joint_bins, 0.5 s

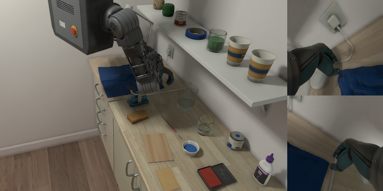R joints 13 17 -44 91 -13 -78 74, 502 -133 55, -1 0 -100, 88 -47 0, 25, tips 15 26 125, 21 67 125, 4 67 126, -12 68 122. L joints 39 19 -55 56 11 -40 36, 671 189 42, 10 14 -99, -99 14 -8, 27, tips 15 -26 124, 21 -67 125, 4 -67 125, -12 -68 122. Torso joints 582. Base. Camera -646 -1049 958, 59 57 -57, 72 -69 6

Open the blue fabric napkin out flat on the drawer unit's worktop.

131 127 123 122 128 131 132 67 128 128 128 128 128 128 128 128 128 128 128 128 128 131 126 128 139 133 119 70 128 128 128 128 128 128 128 128 128 128 128 128 128 128 128 128
